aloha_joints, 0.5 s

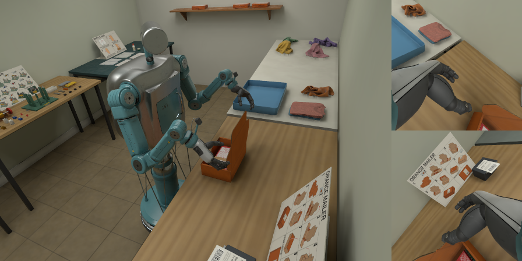R joints 22 13 0 127 21 -92 102, 529 -202 1012, 52 74 -43, 52 -67 -53, 71, tips 15 4 125, 21 90 125, 4 90 125. L joints 9 15 21 131 34 -94 80, 462 300 973, 45 -71 -54, -55 -70 46, 71, tips 15 -4 124, 21 -90 126, 4 -90 125. Torso joints 317. Base. Camera 864 -958 1686, -43 71 -55, 88 46 -9
[0.163, 0.268, 0.372, 2.290, 0.591, -1.646, 1.394, 0.74, 0.015, -0.004, 0.124, 0.021, -0.090, 0.126, 0.004, -0.090, 0.125, 0.391, 0.229, -0.006, 2.214, 0.374, -1.609, 1.778, 0.74, 0.015, 0.004, 0.125, 0.021, 0.090, 0.125, 0.004, 0.090, 0.125, 0.317, 0.000, 0.000, 0.000]

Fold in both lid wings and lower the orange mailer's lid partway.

[0.366, 0.211, 0.054, 2.240, 0.381, -1.623, 1.737, 0.74, 0.015, -0.003, 0.124, 0.021, -0.090, 0.126, 0.004, -0.090, 0.125, 0.399, 0.227, -0.007, 2.207, 0.384, -1.614, 1.777, 0.74, 0.015, 0.003, 0.125, 0.021, 0.089, 0.125, 0.004, 0.090, 0.125, 0.316, 0.000, 0.000, 0.000]
